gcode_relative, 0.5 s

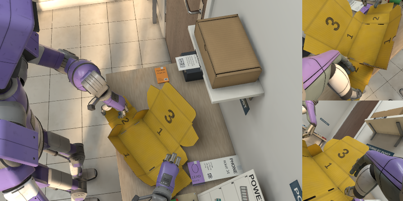R 501 -196 84, 29 52 -80, 41 69 60, 37, tips 15 21 125, 21 72 125, 4 73 125, -12 71 122. L 312 56 85, -31 4 -95, -93 16 32, 51, tips 15 -15 124, 21 -80 125, 4 -81 126, -12 -79 121. Base. Camera 392 -522 1214, 7 47 -88, 98 -18 -2

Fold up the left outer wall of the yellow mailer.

T1 G91 G1 X-26.4 Y11.1 Z37.9 A-16.6 B12.3 C-6.1 S49.5
T1 M100 (ring) 0.2 1.1 0.0
T2 G91 G1 X8.6 Y47.9 Z9.9 A-4.9 B-12.8 C-12.9 S50.4
